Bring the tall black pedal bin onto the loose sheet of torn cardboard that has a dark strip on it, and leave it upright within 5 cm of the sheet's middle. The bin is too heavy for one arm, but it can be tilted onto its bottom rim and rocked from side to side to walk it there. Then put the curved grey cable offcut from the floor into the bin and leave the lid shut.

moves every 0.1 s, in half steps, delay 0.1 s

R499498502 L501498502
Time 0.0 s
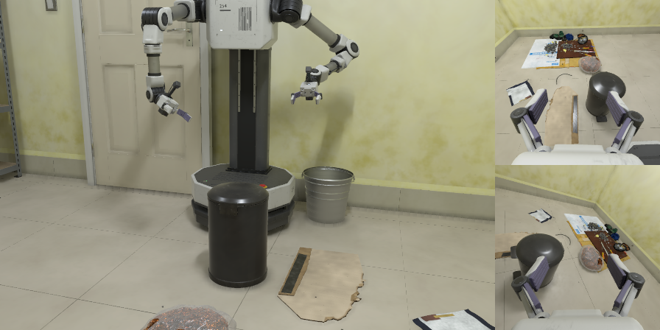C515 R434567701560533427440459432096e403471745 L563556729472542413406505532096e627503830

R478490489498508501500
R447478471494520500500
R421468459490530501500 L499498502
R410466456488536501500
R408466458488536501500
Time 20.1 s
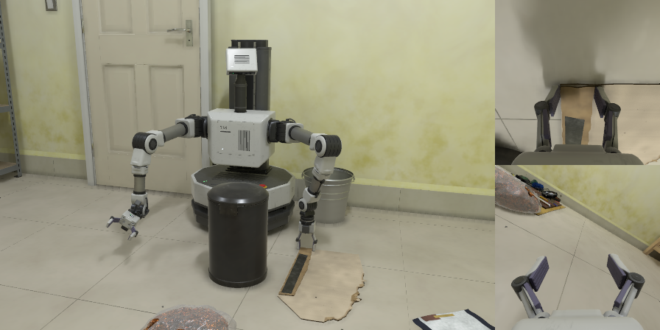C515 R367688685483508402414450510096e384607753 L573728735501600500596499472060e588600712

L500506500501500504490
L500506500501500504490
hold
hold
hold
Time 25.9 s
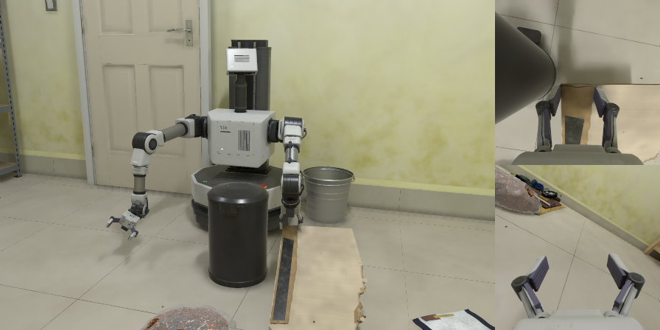C515 R367688684483509402414450510096e384606752 L545669661506591541599500486057e548580707

L538440527520510497500
L546436531520512497500
L550440534519514495500
L555444535517514493500
L562454537513516494500
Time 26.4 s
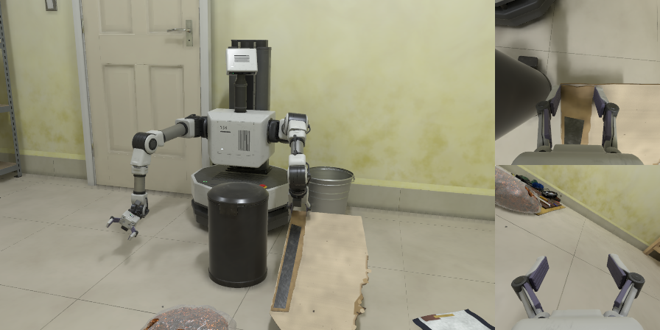C515 R367688685483508402414450510096e384606753 L557654668514583555597500475056e553574709

L561464536511516495500
L529484517506508498500
L491500496502498499500
L466514482498492499500
L469516483496492501500
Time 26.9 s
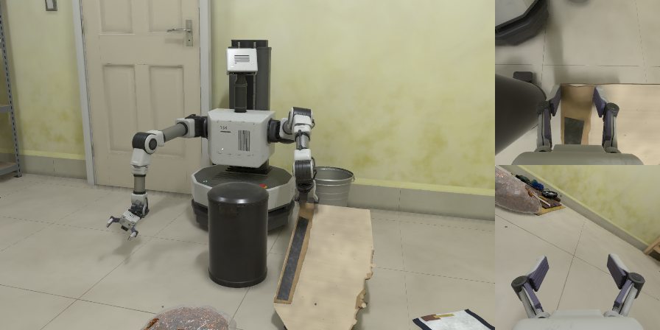C515 R367688685483509402414450510096e384606753 L561651670518580557596500471056e555572710

L508500506500502500500
L554478531504514499500
L585472546506520498500
L593478548503522497500
L595488545503522497500
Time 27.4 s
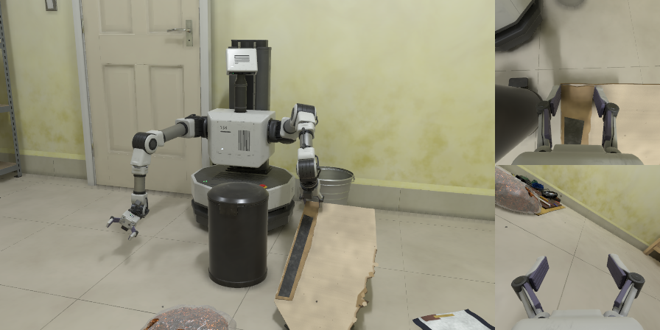C515 R367688685483508402414450510096e384606752 L570649675522579557593500464056e560567712

L596490541503522497500
L598492540503522497500
L598494540503522497500
L596496543501520498500
L587498539501518498500
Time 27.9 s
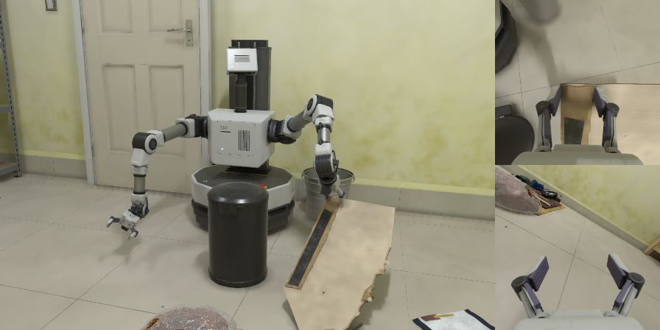C515 R367688685483508402414450510096e384606753 L594648685533578553585500447057e578560719

L538498517499508498500
L486496493501498496500
L456494481501492496500
L456496481500492500500
L470498487
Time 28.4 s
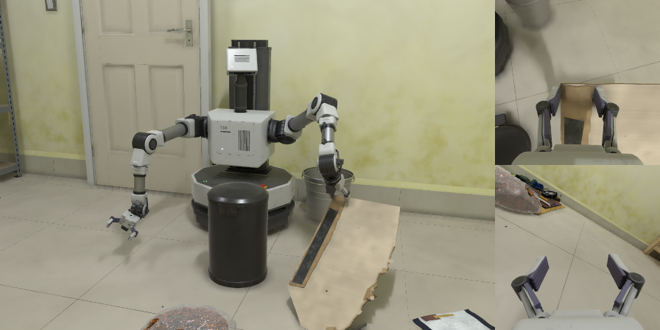C515 R367688684483509402414450510096e384606752 L595648686535577553584499446056e581559720

hold
L498498501498498501500
hold
hold
L534506520498504501500
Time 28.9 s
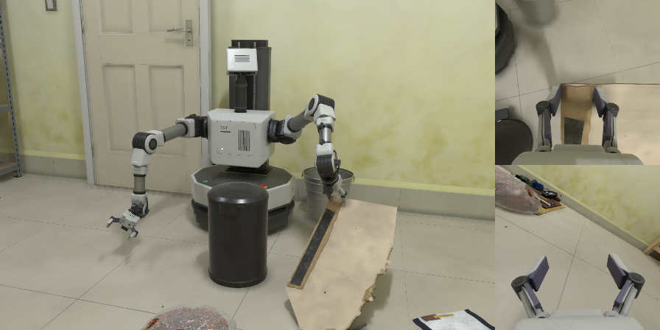C515 R367688685483509402414450510096e384606753 L594648685533578553585500447056e580559720

L567514540498508501500
L580516561499508502500
L575508571498506501500
L564504578
L552500571499502498500
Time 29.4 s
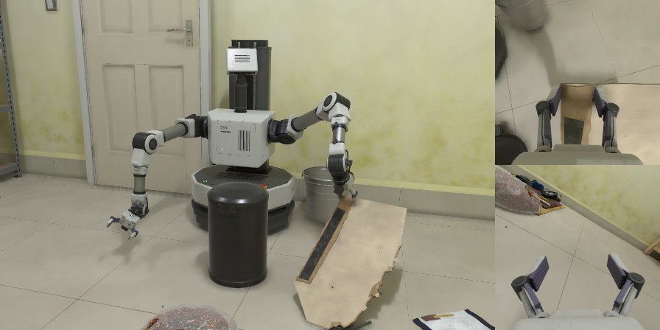C515 R367688685483508402414450510096e384607753 L611651699535580550582500443056e602559732

L522500536
L495498497
L481496474
L486496477
R501498502 L507496511
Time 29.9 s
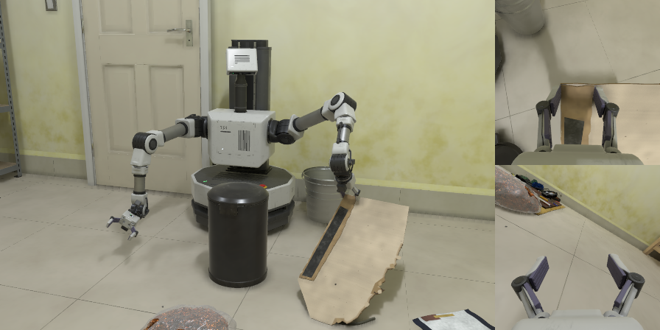C515 R367688685483509402414450510096e384607753 L612652700536579550582500442056e605559734

L531494546
L542490565502500499500
L547486562504502499500
R500500500 L558480547507506496500
L575476532507512494500
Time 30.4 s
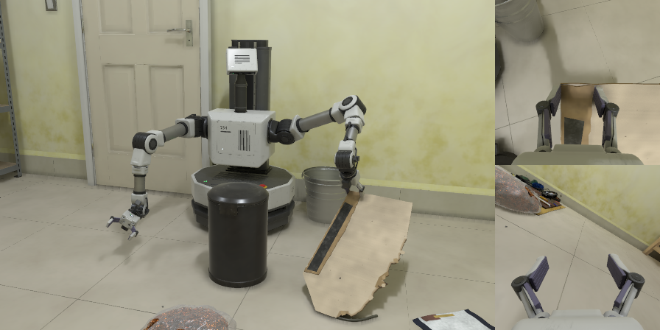C515 R367688685483508402414450510096e384607753 L621649711536578550581501441056e622566749

L587476514506518492500
R500498500 L593478500504520493500
L594480487504522493500
L583482486502522493500
L526492497500508494500
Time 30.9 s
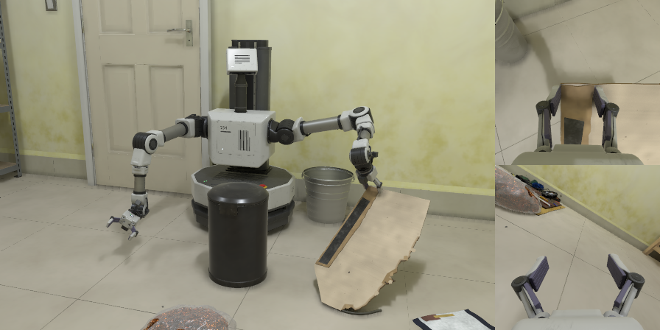C515 R368688685483508402414450510096e384607753 L643645711546576547570501429056e633579759

L462502512499490496500
R498500501 L424508516498480501500
L421512515497480505500
L449506509497486505500
L476502504
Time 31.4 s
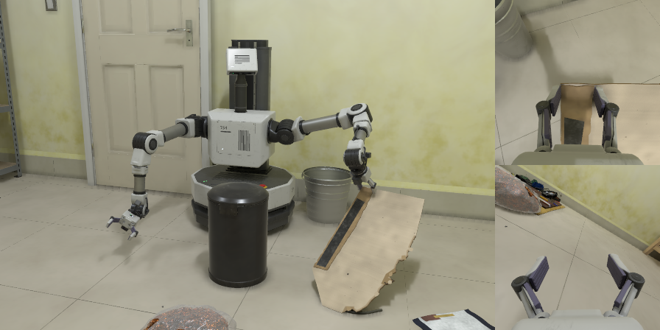C515 R367688685483509402414450510096e384607753 L631647713542576550577499436056e629573755

L494498502
hold
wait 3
L501494502
hold
hold
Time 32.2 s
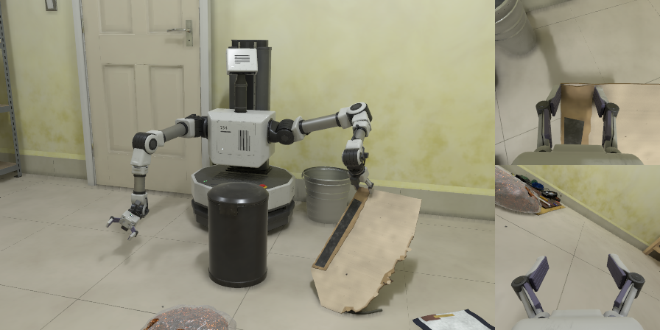C515 R367688685483509402414450510096e384607753 L630647714540576550578500437056e629572754

hold
L539506492498510501500
L578514481497518503500
L600518478497522503500
L600508480496522499500
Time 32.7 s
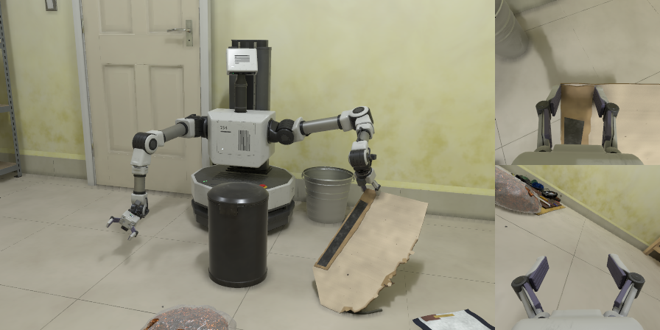C515 R367688685483508402414450510096e384607753 L642650711542578546572502430057e633580758

L597490485498522494500
L594472487502520491500
L592458488505520486500
L594452487505520486500
L597460485503522489500
